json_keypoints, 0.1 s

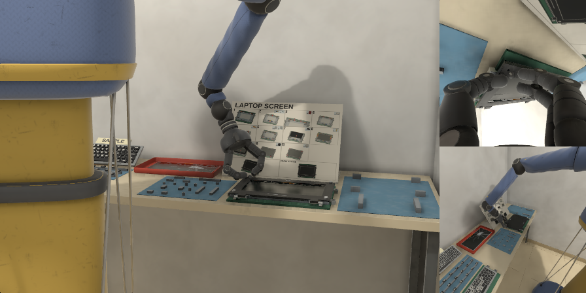R 608 -587 22, -47 -32 -82, 11 -94 31, 16, tips 0 -20 157, 15 18 160, -15 18 160. Base. Camera -1107 -268 442, 98 -12 -18, -12 -99 0
{"arm": {"points": [664.6, -547.9, 120.3, 606.1, -569.8, 16.2, 610.1, -603.6, 27.3], "thumb": [0.0, -20.2, 157.4], "index": [15.2, 18.2, 160.4], "middle": [-15.2, 18.0, 160.0]}, "base": [0.0, 0.0, 0.000]}

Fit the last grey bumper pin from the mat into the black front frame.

{"arm": {"points": [663.2, -548.2, 124.0, 605.6, -567.8, 18.7, 609.9, -605.5, 30.8], "thumb": [0.0, -24.2, 160.4], "index": [15.2, 18.1, 160.5], "middle": [-15.2, 17.4, 159.6]}}
